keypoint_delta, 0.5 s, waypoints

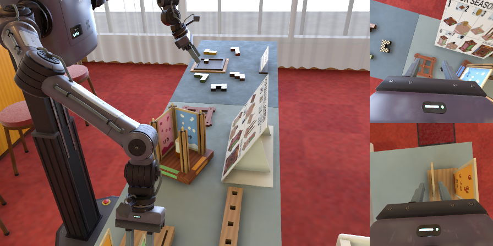R -152 711 526, -9 89 -44, -98 0 21, 36. L 22 560 1410, 50 87 -2, -3 0 -100, 58. Base. Camera 1694, -3 54 84, 100 6 0

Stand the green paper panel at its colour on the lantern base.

R500505498465499508535499493 L500500500500500501500500501 B500500500
